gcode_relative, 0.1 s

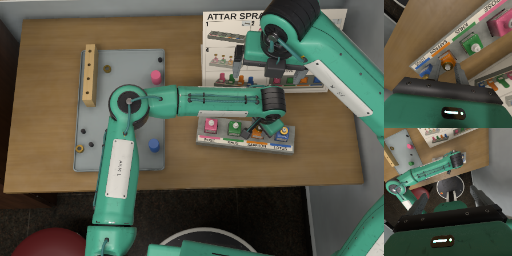R 490 -47 562, 0 1 -100, 0 -100 -1, 110. L 546 -101 80, 1 0 -100, 74 67 1, 35. Base. Camera 101 60 1344, 32 3 -95, 11 -99 0

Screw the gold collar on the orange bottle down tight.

T2 G91 G1 X-0.1 Y-0.3 Z-0.1 A-0.1 B0.0 C11.3 S35.1
